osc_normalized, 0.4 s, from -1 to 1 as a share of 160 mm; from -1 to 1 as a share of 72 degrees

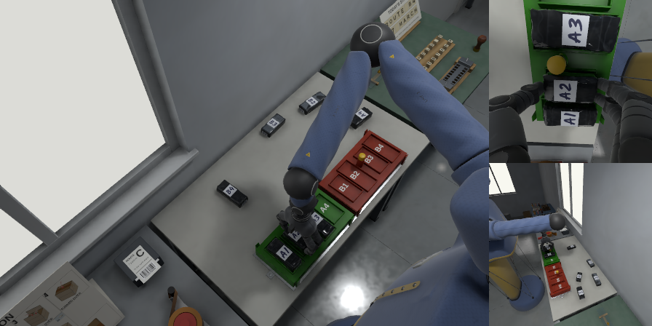R 489 5 101, 1 0 -100, -99 -10 0, 90, tips 0 -58 177, 15 55 178, -15 55 178. Base. Camera 153 425 1402, 44 -31 -84, -64 -76 -6

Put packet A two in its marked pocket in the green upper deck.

[0.001, 0.005, -0.057, 0.000, 0.000, 0.000, 0.01, 0.000, 0.000, 0.000, 0.000, 0.000, 0.000, 0.000, 0.000, 0.000, 0.000, 0.000, 0.000]
